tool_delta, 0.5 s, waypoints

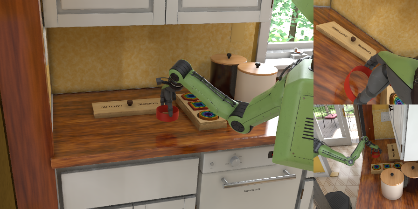R 59 620 1416, -1 100 0, -22 0 97, 87, tips 15 -5 125, 24 96 125, 6 97 125, -11 43 56. Base. Camera 710, 1 39 92, 100 -2 0

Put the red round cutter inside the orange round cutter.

R454492500500500522485t500512502i499493501m500494500r500500500 B500500500
